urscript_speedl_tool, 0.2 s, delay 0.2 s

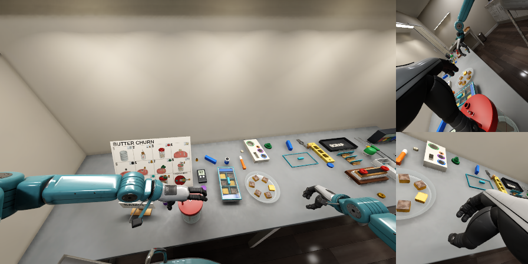R 512 643 260, -19 98 2, 44 7 90, 37, tips 15 21 124, 23 73 125, 6 73 126. L -39 537 211, 31 95 7, -94 32 -13, 96, tips 16 25 116, 21 -119 116, 4 -119 117. Base. Head 8 40. Camera 751, 0 65 76, 100 0 0

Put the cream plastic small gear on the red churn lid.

speedl(in_tool([-0.105, 0.119, -0.001, -0.13, -0.29, 0.20]), a=5) # right
rq_move(155) # right
set_thumb([0.000, 0.000, 0.000]) # right
set_index([0.000, 0.000, 0.000]) # right
set_middle([0.000, 0.000, 0.000]) # right
speedl(in_tool([0.002, 0.004, 0.000, 0.04, -0.08, -0.31]), a=5) # left
rq_move(0) # left
set_thumb([0.000, 0.000, 0.000]) # left
set_index([0.000, 0.000, 0.000]) # left
set_middle([0.000, 0.000, 0.000]) # left
set_base([0.000, 0.000, 0.00])
set_head([0.00, 0.00])
